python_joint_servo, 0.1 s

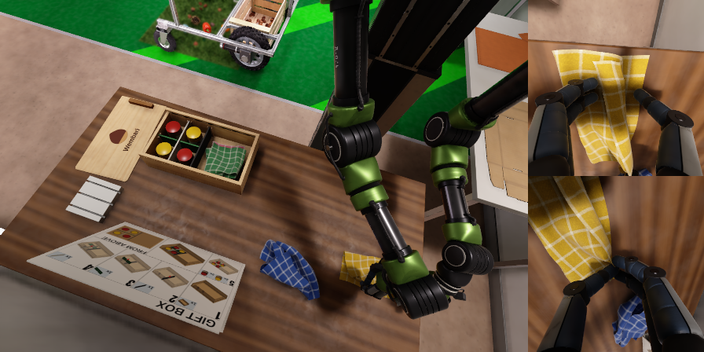R joints -40 32 55 20 -106 44, 492 151 67, 21 0 -98, 98 -3 21, 0, tips 0 -4 145, 12 3 147, -12 3 146. L joints 14 -11 100 12 -49 162, 453 295 18, 2 -1 -100, 100 1 2, 50, tips 0 34 146, 12 -33 146, -12 -33 146. Torso joints 718. Base. Camera 618 -184 813, -41 -8 -91, -35 94 7
right.servo_j([-0.706, 0.552, 0.957, 0.341, -1.858, 0.776])
right.gripper.move(0.000)
right.move_thumb(0.000, -0.004, 0.145)
right.move_index(0.012, 0.003, 0.147)
right.move_middle(-0.012, 0.003, 0.146)
left.servo_j([0.246, -0.200, 1.753, 0.215, -0.855, 2.822])
left.gripper.move(0.050)
left.move_thumb(0.000, 0.034, 0.146)
left.move_index(0.012, -0.033, 0.146)
left.move_middle(-0.012, -0.033, 0.146)
torso.move(0.718)
base.move(0.000, 0.000, 0.000)

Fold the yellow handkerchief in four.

right.servo_j([-0.720, 0.533, 1.022, 0.327, -1.883, 0.791])
right.move_thumb(0.000, 0.015, 0.134)
right.move_index(0.012, -0.013, 0.139)
right.move_middle(-0.012, -0.012, 0.139)
left.servo_j([0.246, -0.200, 1.751, 0.216, -0.853, 2.821])
left.gripper.move(0.051)
left.move_thumb(0.000, 0.035, 0.145)
left.move_index(0.012, -0.034, 0.147)
left.move_middle(-0.012, -0.033, 0.147)
